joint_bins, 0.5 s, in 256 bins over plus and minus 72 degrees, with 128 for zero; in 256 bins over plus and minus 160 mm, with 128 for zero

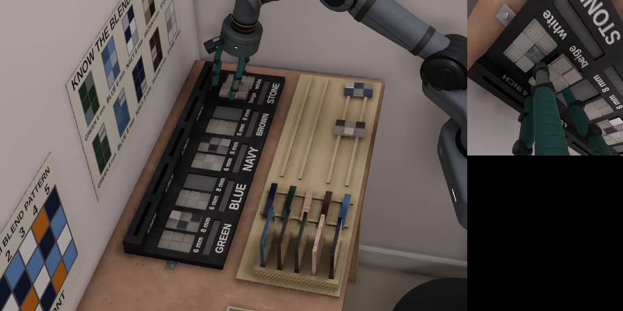R joints 62 -33 55 62 -11 57 59, 621 -396 52, 24 -7 -97, -93 27 -25, 57. Torso joints 749. Base. Camera 562 1156 1309, 3 -71 -70, -100 2 -6

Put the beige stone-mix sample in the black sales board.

128 126 128 130 125 124 133 107 128 128 128 128
